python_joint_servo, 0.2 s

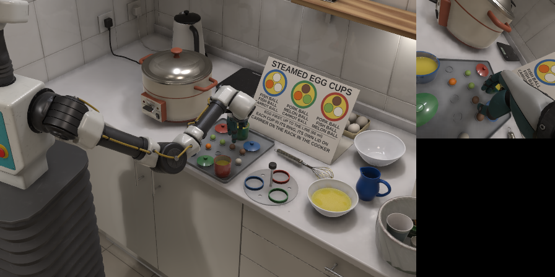R joints 36 37 72 55 -82 -39, 558 -451 64, 0 0 -100, 87 50 0, 31, tips 15 24 124, 24 70 125, 7 70 126, -10 41 66, -21 39 60. Torso joints 407. Base. Camera -952 -1046 1236, 73 34 -59, 42 -91 0
arm.servo_j([0.636, 0.642, 1.250, 0.952, -1.426, -0.679])
arm.gripper.move(0.031)
arm.move_thumb(0.015, 0.024, 0.124)
arm.move_index(0.024, 0.070, 0.125)
arm.move_middle(0.007, 0.070, 0.126)
arm.move_ring(-0.010, 0.041, 0.066)
arm.move_little(-0.021, 0.039, 0.060)
torso.move(0.407)
base.move(0.000, 0.000, 0.000)

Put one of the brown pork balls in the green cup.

arm.servo_j([0.618, 0.625, 1.208, 0.946, -1.381, -0.716])
arm.gripper.move(0.032)
arm.move_thumb(0.015, 0.023, 0.124)
arm.move_ring(-0.010, 0.041, 0.065)
arm.move_little(-0.021, 0.039, 0.059)
